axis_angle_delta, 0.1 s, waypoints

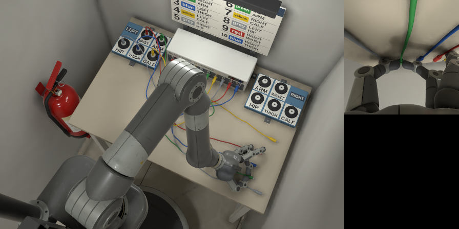R 453 -326 12, 24 -68 -70, 97 19 16, 4, tips 0 -16 159, 30 114 166, 0 11 161, -30 113 167. Base. Camera 61 -271 1470, 29 21 -93, 52 -85 -3

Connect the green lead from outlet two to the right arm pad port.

position: 0.0 0.0 0.1; rotation: -0.02 -0.12 0.99 0.5; gripper: 0.0; thumb: 0.0 1.6 -1.1; index: 0.0 -0.8 0.5; middle: 0.0 -2.4 -1.7; ring: 0.0 -0.7 0.5
base: 0.0 0.0 0.0
